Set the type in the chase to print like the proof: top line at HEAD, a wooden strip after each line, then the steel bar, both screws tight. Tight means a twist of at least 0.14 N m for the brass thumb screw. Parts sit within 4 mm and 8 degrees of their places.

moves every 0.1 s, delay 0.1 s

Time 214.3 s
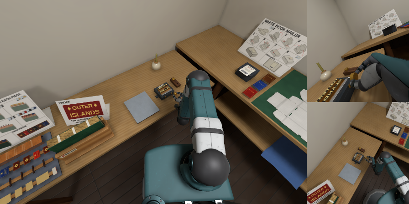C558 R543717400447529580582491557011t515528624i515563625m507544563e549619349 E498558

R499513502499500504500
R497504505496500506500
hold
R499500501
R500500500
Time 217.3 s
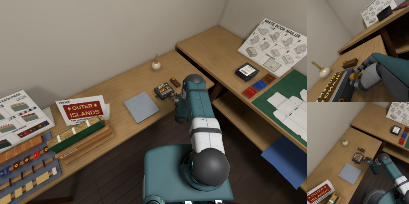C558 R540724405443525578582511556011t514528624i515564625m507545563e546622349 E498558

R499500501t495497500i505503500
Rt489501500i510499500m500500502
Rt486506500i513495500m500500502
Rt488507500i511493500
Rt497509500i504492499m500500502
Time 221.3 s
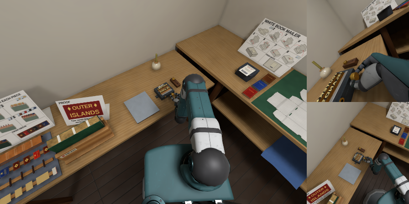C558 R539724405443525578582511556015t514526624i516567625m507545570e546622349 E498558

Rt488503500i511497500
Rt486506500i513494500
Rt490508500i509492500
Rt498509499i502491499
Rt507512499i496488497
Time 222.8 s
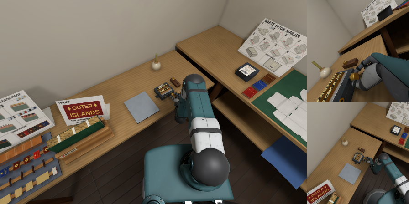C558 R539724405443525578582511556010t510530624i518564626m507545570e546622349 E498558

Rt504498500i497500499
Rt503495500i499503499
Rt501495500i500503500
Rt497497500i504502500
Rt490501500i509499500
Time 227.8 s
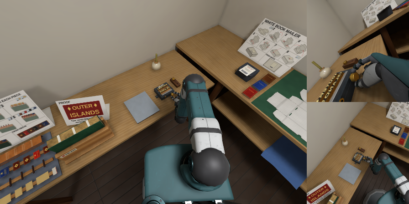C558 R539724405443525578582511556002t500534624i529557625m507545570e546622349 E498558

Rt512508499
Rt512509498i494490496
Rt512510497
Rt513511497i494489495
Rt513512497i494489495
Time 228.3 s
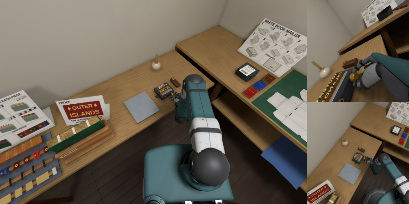C558 R540724405443525578582511556006t505531624i525560626m507545570e546622349 E498558

Rt512513496i494488495
Rt512514496i495487495
hold
Rt505499500i497500499
Rt504496500i499502500
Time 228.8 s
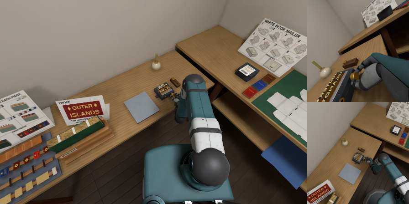C558 R539724405443525578582511556010t511529624i516564626m507545570e546622349 E498558

Rt502495500i499503500
Rt498497500i502502500
Rt492500500i508500500
Rt487504500i513496500
Rt487507500i513493500
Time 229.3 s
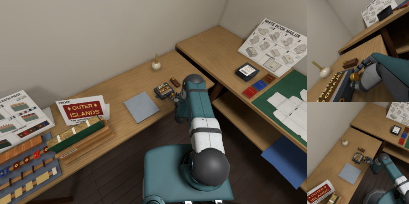C558 R539724406443525578582511556015t506526624i524566626m507545570e546622349 E498558

Rt493508500i507492499
Rt502510499i499490498
Rt509513498i493487496
Rt511513498i492487496
Rt512509500i494490497
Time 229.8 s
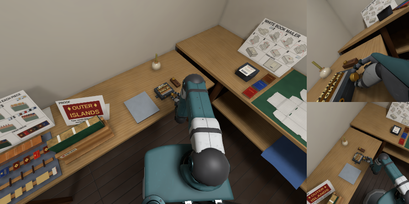C558 R539724406443525578582511556002t501534624i529557625m507545570e546622349 E498558

Rt513509499i495490496
Rt513510498i495490496
Rt513511497i494490495
Rt511511496i493489495
Rt512512496i494488495
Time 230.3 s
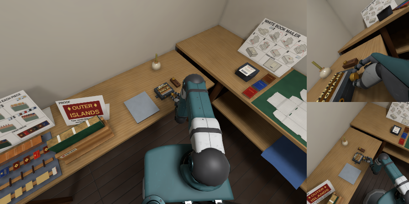C558 R539724406443525578582511556006t507532625i525561626m507545570e546622349 E498558

Ri495487495
Rt510513496i496486495
Ri498486495
Rt503497500i498501500
Rt502494500i500504499
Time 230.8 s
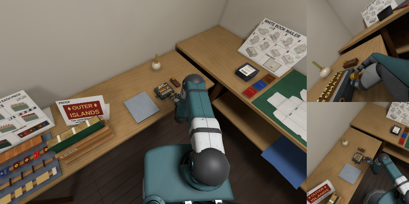C558 R539724405443525578582511556011t513529624i516565626m507545570e546622349 E498558

Rt500495500i501503499
Rt494498500i505501500
Rt488503500i511498500
Rt486507500i513494500
Rt490508500i510492500
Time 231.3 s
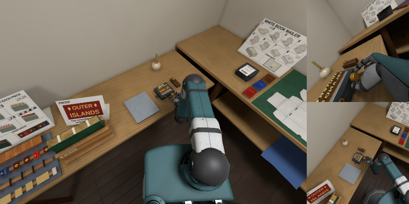C558 R539724406443525578582511556013t503527624i527565626m507545570e546622349 E498558

Rt498509500i502491499
Rt507512499i495488497
Rt511513498i492486496
Rt513509499i494490497
hold
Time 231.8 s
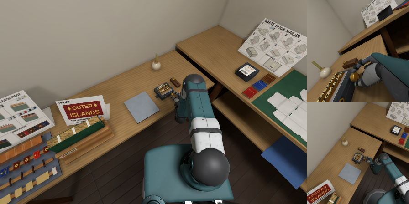C558 R539724406443525578582511556002t501534624i528558626m507545570e546622349 E498558

Rt512509498i494490496
Rt512511497i494490495
Rt512511497i494490495
Rt512512496i494489495
Rt511512496i494488495
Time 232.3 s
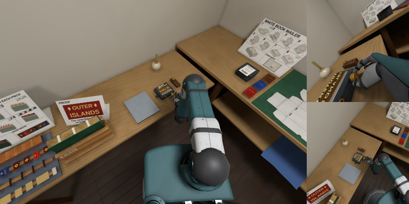C558 R539724406443525578582511556008t508531624i522562626m507545570e546622349 E498558

Rt510513496
Rt509514496i498486495
Rt503498500i498500500
Rt502495500i499503500
Rt501495500i499503500
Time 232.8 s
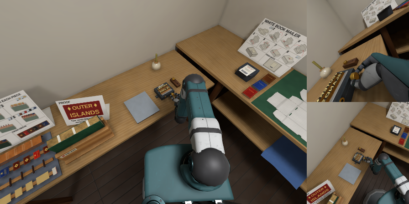C558 R539724406443525578582511556013t514527624i516566626m507545570e546622349 E498558

Rt497497500i504502500
Rt490500500i509499500
Rt486505500i513495500
Rt488508499i512493499
Rt495509500i505492499
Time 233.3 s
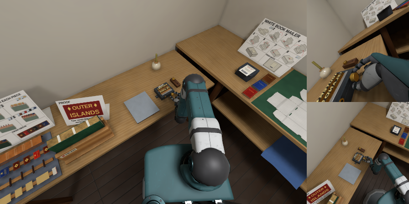C558 R539724406443525578582511556013t502527624i527564626m507545570e546622349 E498558

Rt504511500i498490498
Rt510513499i493487497
Rt513509499
Ri494490497
Ri494490496
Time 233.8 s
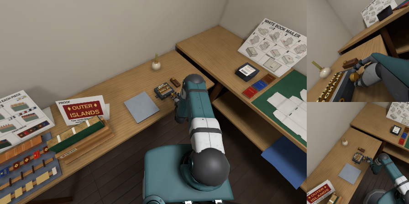C558 R540724405443525578582511556003t502533625i528558626m507545570e546622349 E498558

Rt512510497i494490495
Ri494489495
Rt512511496i494489495
Rt511512496i494488495
Rt511513496i495487495
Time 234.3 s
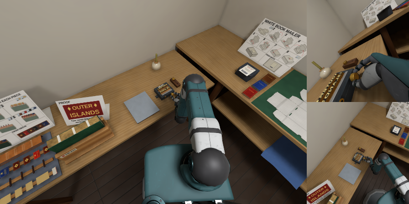C558 R539724406443525578582511556008t509530624i520562626m507545570e546622349 E498558

hold
Rt504499500i497500500
Rt502496500i498502500
Rt501495500i499503499
Rt499496500i502502499
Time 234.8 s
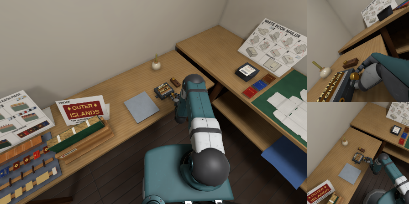C558 R539724406443525578582511556014t514527624i515566626m507545570e546622349 E498558

Rt493499500i507501500
Rt487503500i512497500
Rt486507500i513493500
Rt492508500i509492500
Rt501510500i501491499
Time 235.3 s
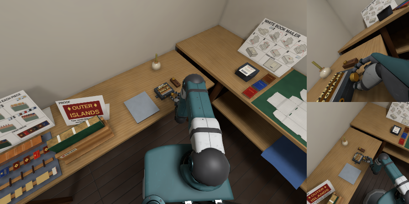C558 R539724406443525578582511556010t500528625i529563626m507545570e546622349 E498558

Rt508513499i494488497
Rt511513498i492486495
Rt512508499i494490497
hold
Rt512509498i494490496
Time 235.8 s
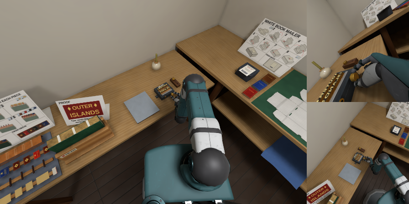C558 R540724406443525578582511556004t503533625i528558626m507545570e546622349 E498558

Rt512511497i494489495
Rt512512496i493489494
Rt511511496i494489495
Rt511512496i495488495
R500500500t510513496i496486495
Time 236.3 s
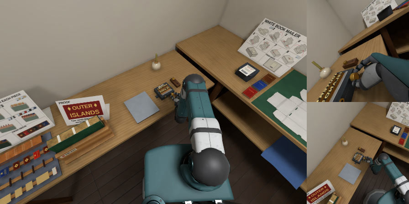C558 R539724406443525578582511556009t510530624i520563626m507545570e546622349 E498558

Rt509514496i498486495
Rt503498500i497501500
Rt502495500i500503500
Rt500495500i500503500
Rt496497500i505502499
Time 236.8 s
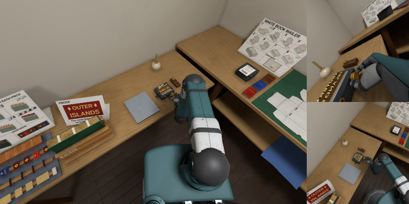C558 R539724406443525578582511556015t514526624i516567626m507545570e546622349 E498558

Rt489501500i510498500
Rt486506500i514494500
Rt488507500i511493500
Rt497509500i504492499
Rt506512499i496489497
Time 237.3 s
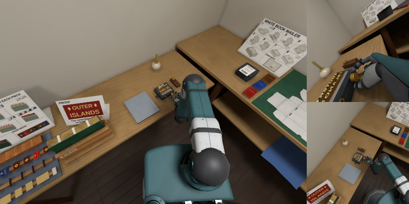C558 R539724406443525578582511556008t499530624i531561626m507545570e546622349 E498558

Rt511514498i492486496
Rt512509499i493490497
Rt512509499
Rt512509498
Rt511510497i495490495
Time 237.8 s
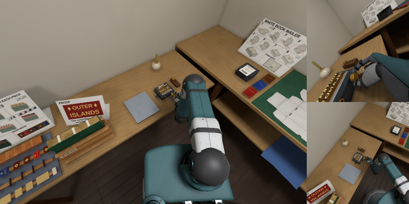C558 R539724406443525578582511556005t504532625i527559626m507545570e546622349 E498558

Rt511511497i494489495
Rt512512496i494489495
Rt511512496i494488495
Rt511513496i495487495
hold
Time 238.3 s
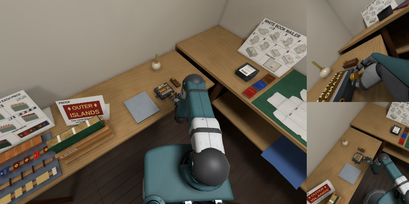C558 R539724406443525578582511556009t510530624i519563626m507545570e546622349 E498558

Rt503499500i497500500
Rt502496500i499502500
Rt501495500i500503500
Rt498496500i503502499
Rt491500500i508500500
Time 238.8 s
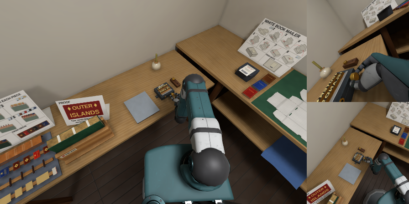C558 R539724406443525578582511556016t514525624i516567626m507545570e546622349 E498558

Rt487504500i513496500
Rt487507500i513493500
Rt493508500i507492499
Rt502511499i499490498
Rt509513498i493487496
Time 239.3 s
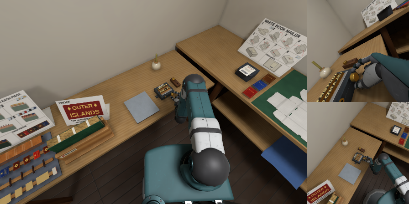C558 R539724406443525578582511556005t499532624i531559625m507545570e546622349 E498558

Rt511513498i492487496
Rt512509499i494490497
Rt512509499i494491496
Rt513510498
Rt512510497i494490495
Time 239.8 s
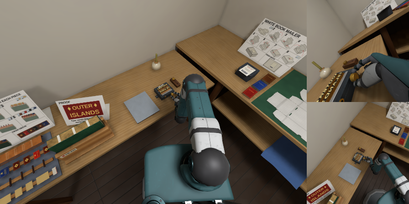C558 R539724406443525578582511556005t504532625i526559626m507545570e546622349 E498558

Rt512511496i494489495
Rt511511496i494488495
Rt511512496i495487495
Rt510513496i496486495
hold
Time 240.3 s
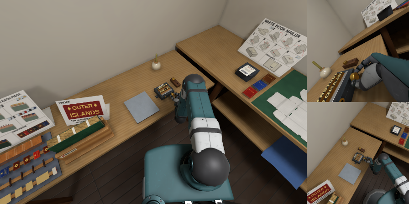C558 R539724406443525578582511556010t512530624i517564626m507545570e546622349 E498558

Rt502497500i498501500
Rt501494500i500504500
Rt499495500i501503499
Rt494498500i506501499
Rt488503500i511498500
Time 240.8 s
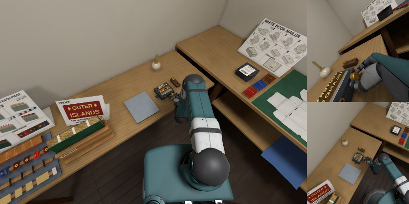C558 R539724406443525578582511556016t514525624i516567625m507545570e546622349 E498558

Rt486507500i514494500
Rt490508500i510493500
Rt498509500i502491499
Rt507512499i495488497
Rt511513498i492486496
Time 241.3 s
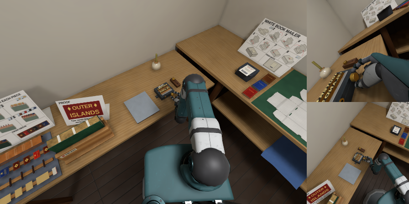C558 R539724406443525578582511556003t499533624i530558625m507545570e546622349 E498558

Rt513509499i494490497
hold
Rt513509498i495490496
Ri494490495
Rt512511497i493489495
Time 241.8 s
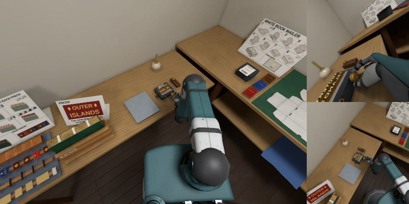C558 R539724406443525578582511556006t504532624i526559626m507545570e546622349 E498558

Rt513512496
Ri495488495
Rt512514496i496487495
hold
Rt504499500i497500500
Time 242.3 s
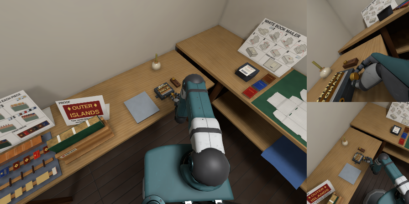C558 R539724406443525578582511556010t511529624i517564626m507545570e546622349 E498558

Rt503495500i499503500
Rt502495500i500503500
Rt498497500i504502500
Rt491501500i510499500
Rt486505500i513495500
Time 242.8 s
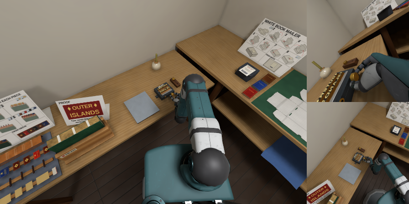C558 R539724406443525578582511556017t512524624i518567626m507545570e546622349 E498558

Rt487507500i512493500
Rt495508500i505492499
Rt504511499i497490497
Rt510514498i492487496
Rt512509499
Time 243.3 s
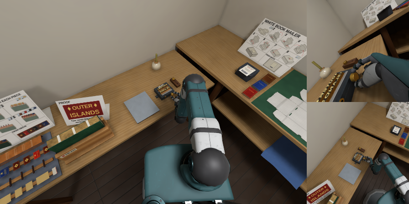C558 R539724406443525578582511556003t500534624i529558625m507545570e546622349 E498558

Rt512509499
Ri495490496
Rt511510498i495490496
Rt512511497i494490495
Rt512511496i493489495
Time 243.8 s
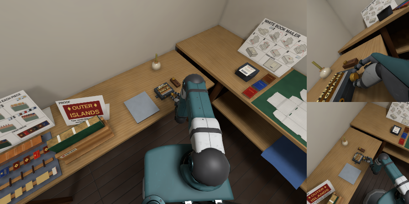C558 R539724406443525578582511556006t505531625i526560626m507545570e546622349 E498558

Rt511511496i494488495
Rt510513495i495487495
Rt509514496
Rt504499500i497500500
Rt502496500i499502500
